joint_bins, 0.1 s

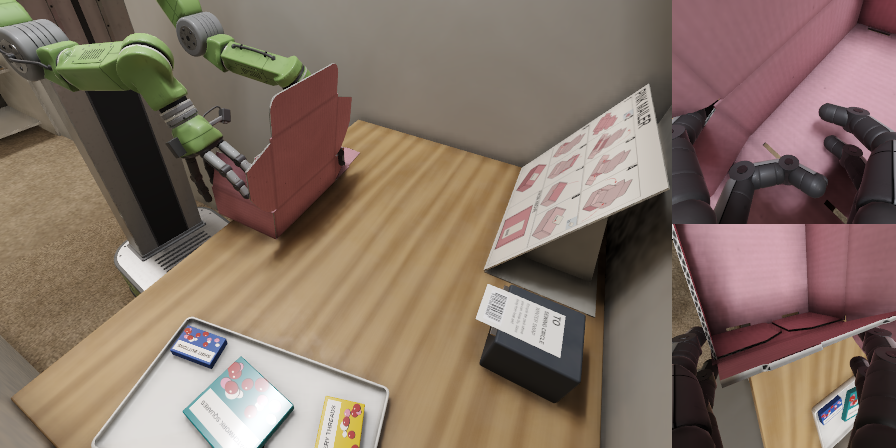R joints -14 -18 65 54 26 -85 32, 586 -67 892, 47 14 -87, 87 8 48, 126, tips 18 -77 145, 18 74 147, -18 74 146, -18 -74 147. L joints 10 -17 45 59 58 -60 36, 607 160 838, 68 -40 -61, -62 -77 -18, 86, tips 18 37 140, 18 -65 146, -18 22 98, -18 49 145. Torso joints 750. Base. Camera 1096 -363 1318, -46 57 -68, 76 64 3

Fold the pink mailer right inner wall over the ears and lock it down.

131 134 127 122 138 122 123 239 128 129 129 128 128 128 128 128 128 128 128 128 128 128 128 128 128 128 128 167 128 128 128 128 128 128 128 128 128 128 128 128 128 128 128 128
